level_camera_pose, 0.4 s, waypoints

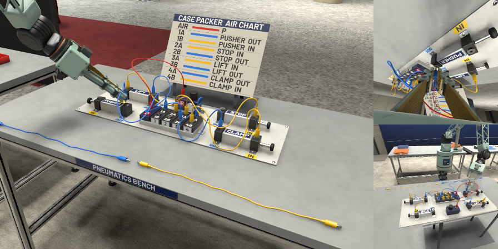R -239 470 1048, 69 70 19, -27 0 96, 12. Camera 567, 1 49 87, 100 -3 0
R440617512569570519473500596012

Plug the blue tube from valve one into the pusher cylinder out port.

R440620512570569519473500596000
